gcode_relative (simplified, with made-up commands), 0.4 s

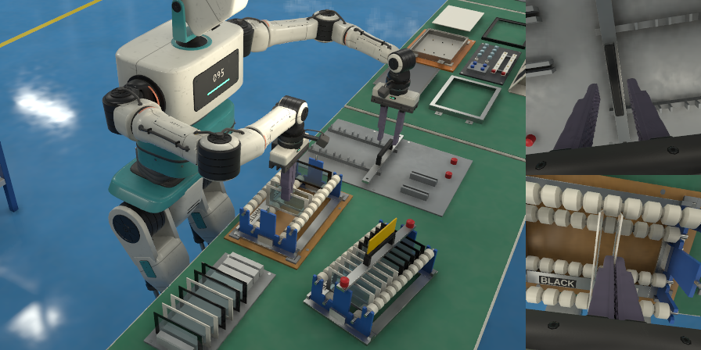R 364 -6 98, 0 0 -100, 0 -100 0, 1. L 487 414 89, 0 0 -100, -100 0 0, 37. Base. Camera 937 -1163 1116, -39 70 -60, 86 51 3

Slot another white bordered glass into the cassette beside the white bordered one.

T1 G91 G1 X0.0 Y0.0 Z0.0 A0.0 B0.0 C0.0 S15.0
